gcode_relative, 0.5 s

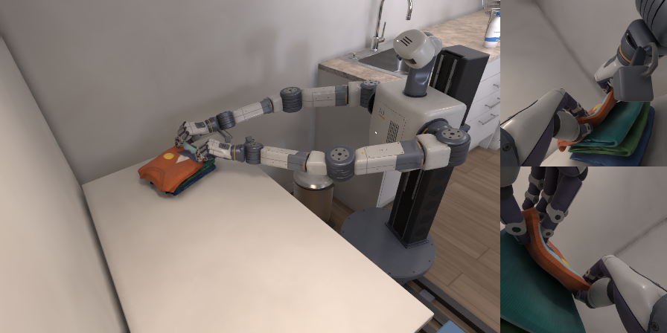R 907 -294 873, 78 -9 -62, 61 37 70, 3, tips 16 34 126, 22 52 126, 3 52 127, -13 47 122, -28 49 110. L 836 -177 869, 76 -30 -57, -54 20 -82, 4, tips 16 -34 126, 21 -53 126, 4 -53 126, -13 -48 122, -28 -49 109. Base. Camera 860 881 1567, -17 -79 -59, -96 26 -8

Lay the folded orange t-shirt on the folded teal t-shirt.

T1 G91 G1 X-2.2 Y-14.4 Z-3.8 A2.2 B0.5 C-1.0 S0.0
T2 G91 G1 X-3.2 Y-14.6 Z-2.3 A0.8 B1.1 C0.6 S0.0
